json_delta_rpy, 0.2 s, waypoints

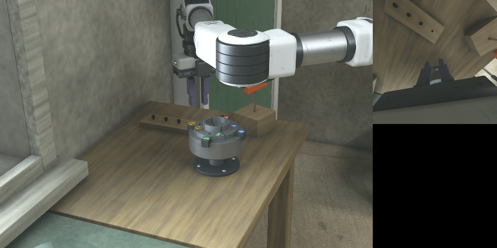R 646 -232 117, 0 0 -100, -94 -33 0, 22. Base. Camera 695 1112 687, -1 -90 -43, -100 3 -3

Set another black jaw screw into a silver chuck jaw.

{"arm": {"position": {"x": 47.2, "y": -75.4, "z": -46.0}, "rotation": {"roll": -0.5, "pitch": -0.5, "yaw": 39.9}}, "base": {"forward": -0.1, "left": -0.5, "turn_left": 0.0}}
